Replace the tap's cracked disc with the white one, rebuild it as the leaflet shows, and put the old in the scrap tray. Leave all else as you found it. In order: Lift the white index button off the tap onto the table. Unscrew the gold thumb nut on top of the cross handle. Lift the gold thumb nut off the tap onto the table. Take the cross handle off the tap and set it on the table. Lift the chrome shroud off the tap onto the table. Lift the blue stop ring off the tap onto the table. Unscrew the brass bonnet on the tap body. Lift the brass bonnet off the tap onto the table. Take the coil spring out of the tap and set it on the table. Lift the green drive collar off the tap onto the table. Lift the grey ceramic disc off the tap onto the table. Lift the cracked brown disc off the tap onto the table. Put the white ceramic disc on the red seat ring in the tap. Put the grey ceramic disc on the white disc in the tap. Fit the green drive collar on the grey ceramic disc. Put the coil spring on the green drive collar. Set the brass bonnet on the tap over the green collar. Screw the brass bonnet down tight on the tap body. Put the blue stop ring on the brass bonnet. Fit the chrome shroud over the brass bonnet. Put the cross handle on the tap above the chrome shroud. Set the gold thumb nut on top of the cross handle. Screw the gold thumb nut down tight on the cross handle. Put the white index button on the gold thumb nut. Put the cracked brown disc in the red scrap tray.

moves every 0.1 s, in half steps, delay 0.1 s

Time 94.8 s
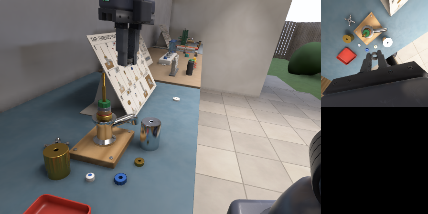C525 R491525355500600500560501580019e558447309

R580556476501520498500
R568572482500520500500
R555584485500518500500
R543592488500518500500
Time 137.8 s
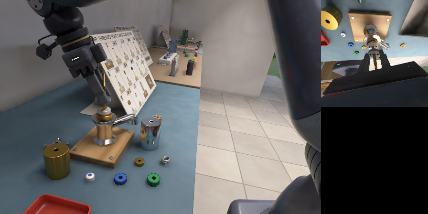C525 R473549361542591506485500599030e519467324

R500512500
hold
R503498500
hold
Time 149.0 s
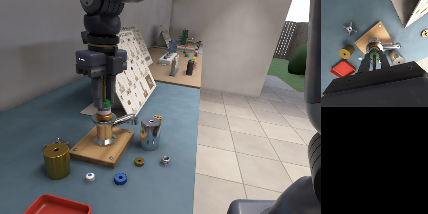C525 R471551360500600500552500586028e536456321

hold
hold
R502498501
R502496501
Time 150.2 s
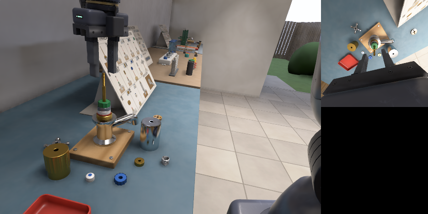C525 R472529360500600500552500585042e541453318

R569462480500510500500
R591486475500514500495
R596512472498518499500
R595532473498520499500
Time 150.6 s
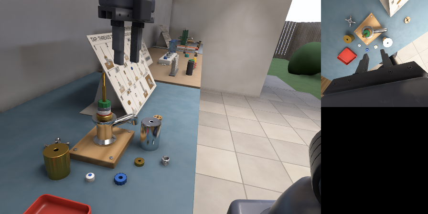C525 R491524355499600500561500579037e558447309

R583554476501520498500
R569570480501518498500
R556584483498518499500
R546592487498520499500
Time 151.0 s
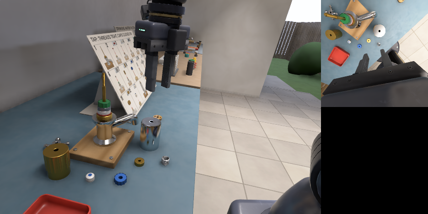C525 R506539351500600500572500570037e566446304

R533598490500520500500
R523600493500520500500
R517600495500516500500
R511598496500512500500
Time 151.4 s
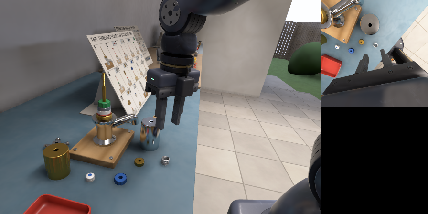C525 R512561349500600500581500559037e560447309

R507586498502508501500
R503564500502504501500
R500536500
R500508500
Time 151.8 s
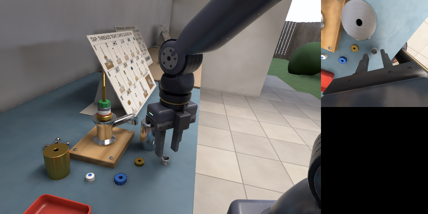C525 R513575349500600500583500556037e552449316

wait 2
R500500500
hold
R500508500
R501524498
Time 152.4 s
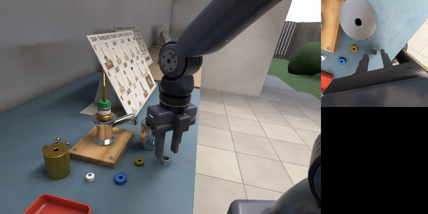C525 R513575349499600500583500556037e551450317

R501532498
R501528498
R501518498
R501508498
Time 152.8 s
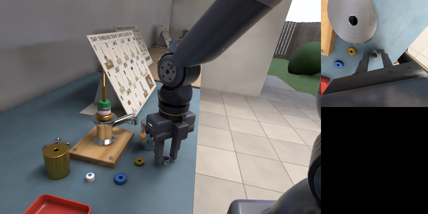C525 R513581349500600500583500556037e547452321

hold
hold
R500500500500500500463
hold
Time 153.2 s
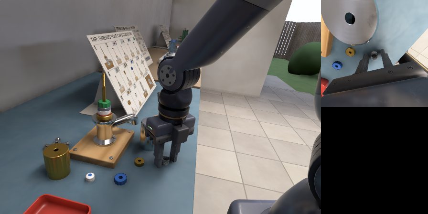C525 R513582349500600500583500556034e546452321

hold
hold
hold
R502498501
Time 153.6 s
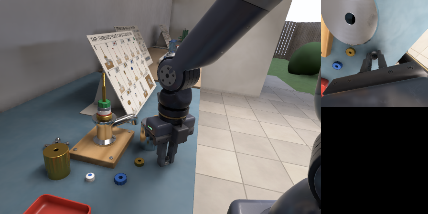C525 R513582349500600500583500556019e546452321

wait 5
R498500499
hold
hold
R500500500
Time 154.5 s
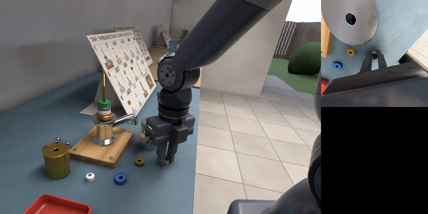C525 R512582349500600500583500556019e546452321

hold
R500496500
R500474500
R500448500
R499424502500496500500
R496406502500492500500
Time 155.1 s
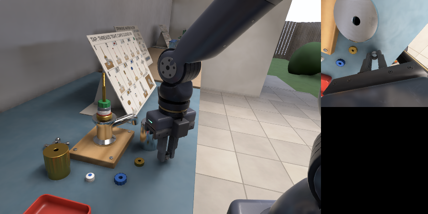C525 R512574349499600500583500556019e554449315

R492400504498488499500
R486400504498484499500
R481402505500480500500
R474402507501480498500
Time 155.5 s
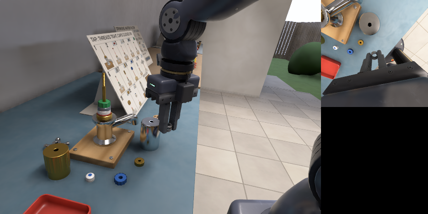C525 R511555349499600500578501563019e563446307

R466406511500482497500
R456414514498482499500
R444422517500480500500
R431432520500480500500
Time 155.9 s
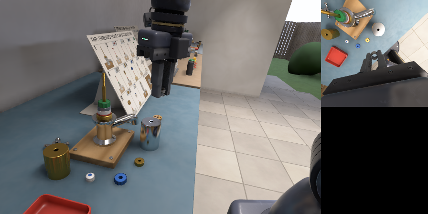C525 R502532352500600500567500575019e564446305

R420450524500482500500
R411468526500484500500
R404490528499484502500
R411508526499488502500
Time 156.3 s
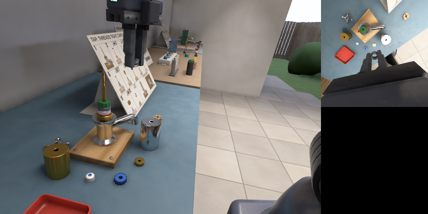C525 R487523356500600500557499582019e555448311

R437524519500492500500
R463534512
R485534503
R497526500
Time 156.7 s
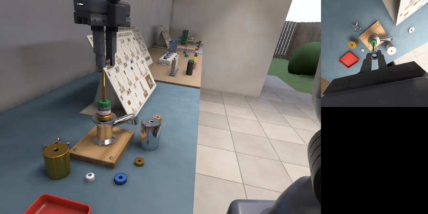C525 R472527360501600500552500586019e542452318

R503514500
hold
R500500500
hold
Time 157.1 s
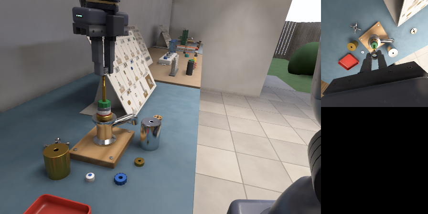C525 R472531360500600500552500585019e541453318

R500504500
R503522500
R503538500
R502536501
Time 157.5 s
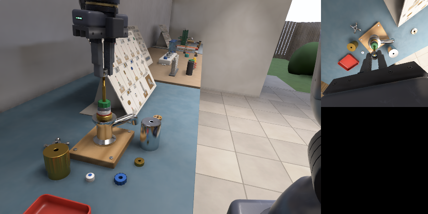C525 R472534360500600500552500585019e540453319

R500526500
hold
hold
R503500500
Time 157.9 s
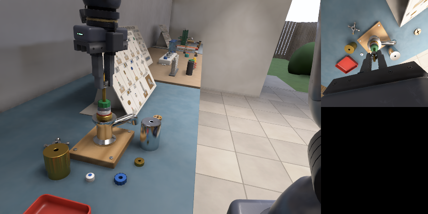C525 R471539360500600500552500585019e539454319

hold
R500502500
R500522500
R500542500
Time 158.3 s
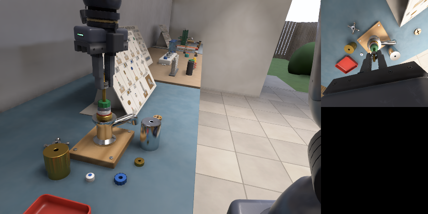C525 R472539360500600500552500585019e539454319

R500542500
R501530498
R501514498
hold
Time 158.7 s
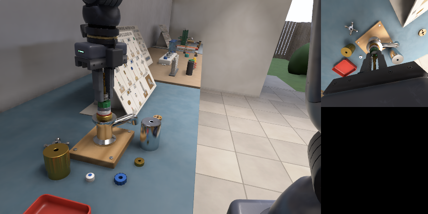C525 R471547360500600500552500585019e537455321

hold
hold
R502500501500500500513
hold
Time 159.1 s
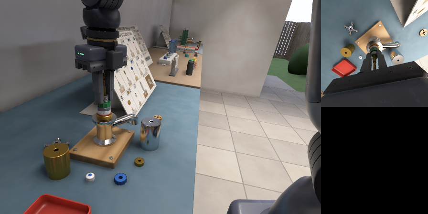C525 R471548360500600500552500585023e537455321

hold
R501498498
R501484498
R500460500
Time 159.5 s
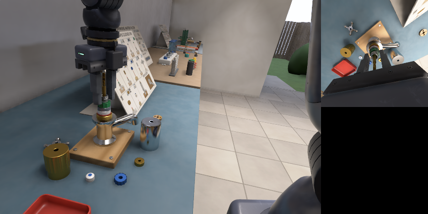C525 R471547360500600500552500585032e537455321

R502432501
R502408501
R496408492500496500532
R486424479500492500500
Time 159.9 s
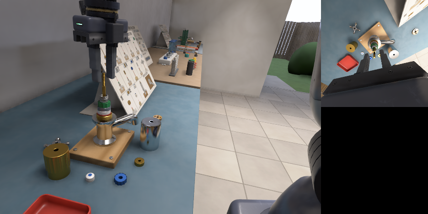C525 R471529360500600500551500586035e541453318

R474452465500484500500
R467478451500474500500
R464498446500466500500
R462510447500464500500
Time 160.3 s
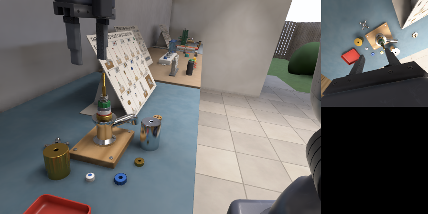C525 R466523351500600500538500593064e540453315

R466522453500466500500
R471532456499466502500
R475540460499466502500
R479546465500466500500
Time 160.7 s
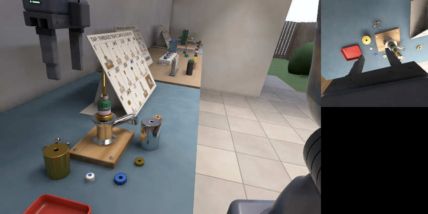C525 R458530340500600500509500600064e535454313

R483552474500466500500
R486554479499466502500
R491558483498466499500
R493560487500466500500
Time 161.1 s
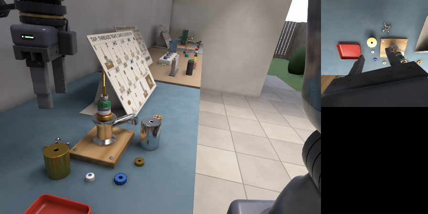C525 R454540335500600500486500599064e531456312

R495564491500466500500
R496570492500468500500
R497572495499474502500
R500564497499484502500
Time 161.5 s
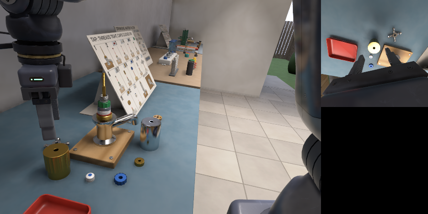C525 R453555333501600500462500592064e526459313

R503544500
R503520500
hold
hold
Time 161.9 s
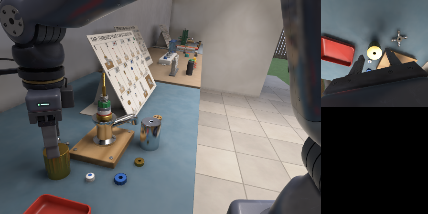C525 R453563333500600500458500591064e522462314

hold
hold
hold
R503496500
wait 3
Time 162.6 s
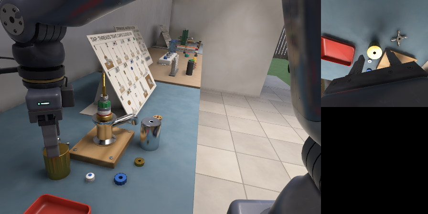C525 R453563333500600500458500591064e522462314

R503522500
R504544501
R503544502
R502532501
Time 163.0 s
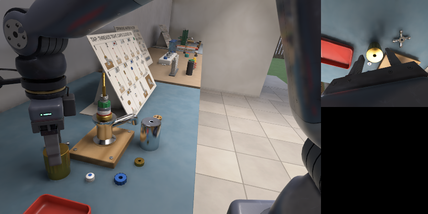C525 R453570333500600500458500591064e519464315

R501516498
R501506498
hold
R502498501500498500460
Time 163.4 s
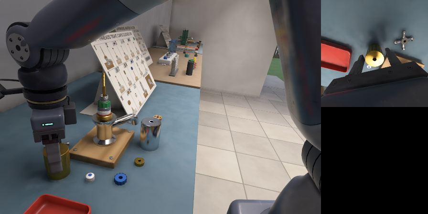C525 R453572333500600500458500591064e518464315

R502498501500498500460
R502498501500500500460
R503498500500502500460
R503498500500500500490
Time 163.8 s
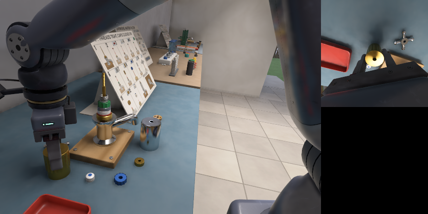C525 R453572333500600500457500590047e518464315

R503498500500500500490
R500498500500500500490
hold
hold
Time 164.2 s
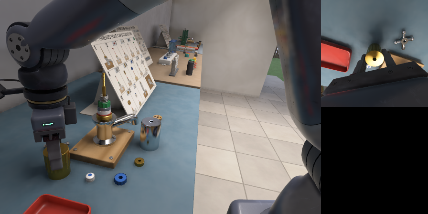C525 R453572333500600500457500590047e518464315

R503500500
hold
hold
hold
R502472501500498500500
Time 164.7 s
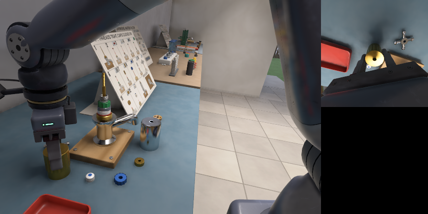C525 R453572333500600500457500590047e518464315

R502444501500494500500
R502424501500484500500
R502422501500472500500
R502432504500464500500
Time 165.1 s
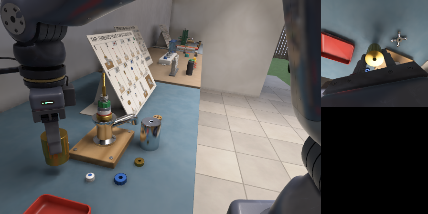C525 R453560333500600500450500586047e522461314

R502446504500464500500
R503454502500464500500
R503454502500462500500
R505458504500464500500
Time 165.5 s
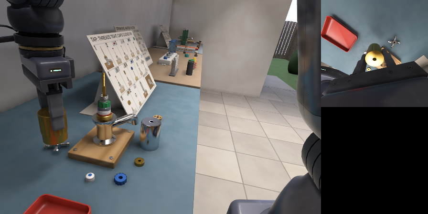C525 R454548334500600500425500566047e528458312

R503456505500464500500
R505454507500464500500
R507458508500464500500
R507458508500464500500
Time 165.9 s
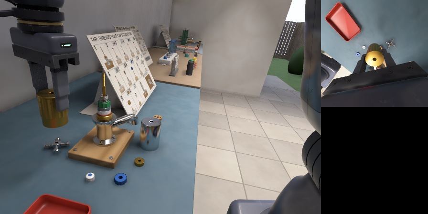C525 R454540335500600500411500546047e530456312

R507458508500464500500
R507456511500464500500
R509458512500464500500
R509458512500464500500
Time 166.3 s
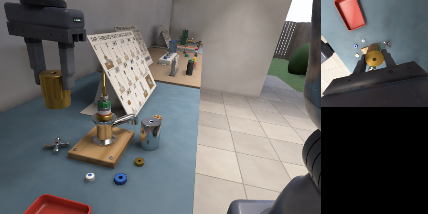C525 R456531337500600500402500520047e533455312

R510460513500464500500
R513460516500464500500
R514462518500464500500
R515464520500464500500
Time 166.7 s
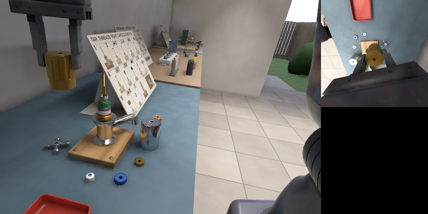C525 R458522340500600500400500492047e536454312

R518466522500464500500
R519470525500466500500
R519474528500464500500
R522478530500464500500
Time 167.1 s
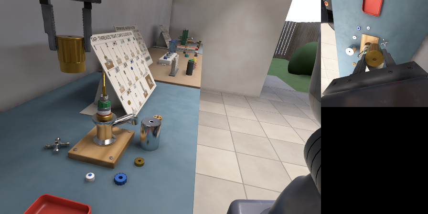C525 R462515346500600500408500462047e539453313

R527482534500464500500
R529490538500464500500
R532498543500466500500
R533516546500472500500
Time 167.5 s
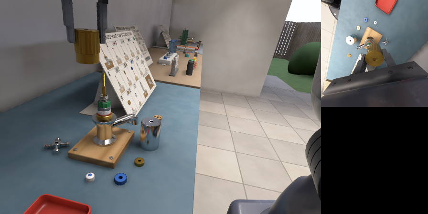C525 R467513353500600500419500441047e541452315

R529538541500480500500
R518566522500488500500
R508584506
R503572500
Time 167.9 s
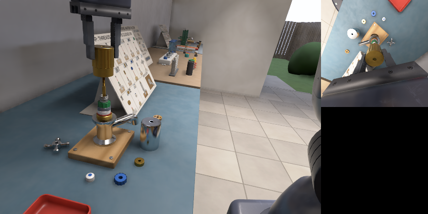C525 R472527360500600500428500431047e542453318

R501548498
R501530498
R501520498
R503510500
